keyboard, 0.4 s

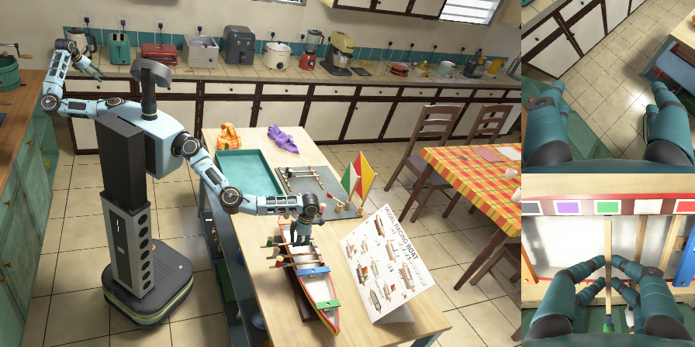R 331 1075 986, 0 100 0, 25 0 -97, 3, tips 18 -10 130, 19 10 131, -19 10 131, -19 -10 131. L -780 815 1792, 24 78 58, 88 7 -46, 112, tips 19 66 131, 19 -66 131, -19 -66 131, -19 66 131. Base. Camera 1211, 10 60 80, 99 -16 0

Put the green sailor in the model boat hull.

R> f2 s1 x3 L> a1
